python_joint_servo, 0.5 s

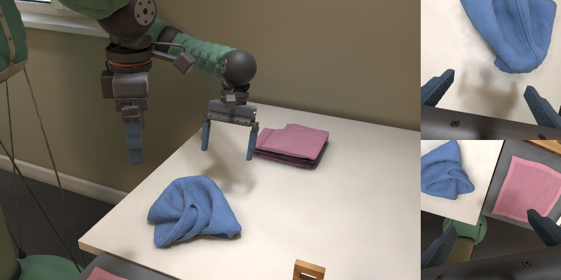R joints -51 140 35 124 -77 53 -137, 631 -225 308, -1 0 -100, 38 -93 0, 110. L joints 43 38 -56 105 68 -86 -44, 709 104 114, -5 -32 -95, -99 14 0, 110. Torso joints 780. Base. Camera 903 -763 622, -23 85 -47, 96 26 0
right.servo_j([-0.883, 2.439, 0.608, 2.168, -1.350, 0.922, -2.389])
right.gripper.move(0.110)
left.servo_j([0.747, 0.659, -0.971, 1.839, 1.193, -1.500, -0.765])
left.gripper.move(0.110)
torso.move(0.780)
base.move(0.000, 0.000, 0.000)

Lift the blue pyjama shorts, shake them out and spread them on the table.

left.servo_j([0.749, 0.647, -1.009, 1.720, 1.297, -1.490, -1.181])
